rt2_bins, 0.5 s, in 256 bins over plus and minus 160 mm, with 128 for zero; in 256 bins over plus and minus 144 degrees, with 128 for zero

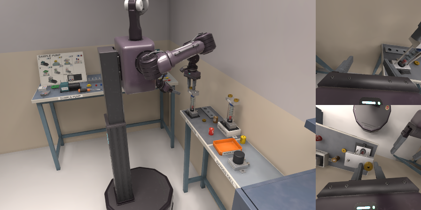R 436 69 195, 0 0 -100, -35 94 0, 33. L 377 205 125, 87 2 -50, 3 -100 0, 92. Base. Camera -212 -1219 805, 27 85 -46, 95 -31 -2

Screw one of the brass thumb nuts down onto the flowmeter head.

0 128 128 130 128 128 173 182 128 128 128 128 128 128 43 128 128 128
